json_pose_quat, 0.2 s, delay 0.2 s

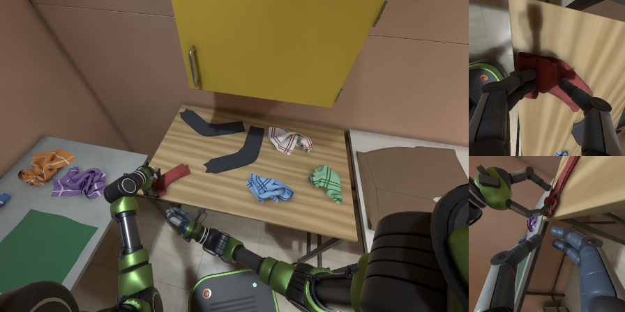R 423 194 806, 71 69 -14, 24 -43 -87, 14, tips 0 -16 146, 12 15 147, -12 16 146. L 556 258 813, 25 -9 -96, 90 -34 26, 36, tips 0 27 146, 12 -26 147, -12 -26 146. Base. Head -9 54. Camera 104 -11 1595, 57 -9 -81, -15 -99 0
{"right": {"position": [0.423, 0.194, 0.806], "rotation": [0.523, -0.747, 0.114, -0.394], "gripper": 0.014, "thumb": [0.000, -0.016, 0.146], "index": [0.012, 0.015, 0.147], "middle": [-0.012, 0.016, 0.146]}, "left": {"position": [0.556, 0.258, 0.813], "rotation": [0.109, 0.815, 0.565, 0.076], "gripper": 0.036, "thumb": [0.000, 0.027, 0.146], "index": [0.012, -0.026, 0.147], "middle": [-0.012, -0.026, 0.146]}, "base": [0.000, 0.000, 0.000], "head": [-0.152, 0.951]}

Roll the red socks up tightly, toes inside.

{"right": {"middle": [-0.012, 0.015, 0.146]}, "left": {"position": [0.549, 0.260, 0.810], "rotation": [0.109, 0.815, 0.564, 0.076], "gripper": 0.042, "thumb": [0.000, 0.026, 0.146], "index": [0.012, -0.031, 0.147], "middle": [-0.012, -0.032, 0.148]}, "head": [-0.152, 0.949]}
